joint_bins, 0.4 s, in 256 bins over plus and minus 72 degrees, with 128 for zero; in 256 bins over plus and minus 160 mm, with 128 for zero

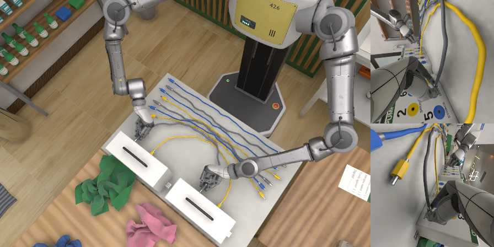R joints 70 56 -117 77 -99 -26 127, 697 -258 43, 82 -4 -58, 4 100 0, 2, tips 16 38 134, 17 63 137, 7 49 67, -11 47 59. L joints 42 44 -74 81 -14 0 8, 725 126 43, 81 -8 -57, 9 100 0, 2, tips 16 -37 134, 18 -62 136, 7 -49 67, -12 -47 59. Torso joints 793. Base. Camera 852 228 1252, -25 -26 -93, -56 83 -8

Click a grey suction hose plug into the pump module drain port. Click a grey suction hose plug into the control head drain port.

129 127 128 126 127 128 130 0 128 128 128 128 128 128 128 128 128 128 128 128 129 127 128 126 129 129 128 0 128 128 128 128 129 127 128 128 128 128 128 128 128 128 128 128
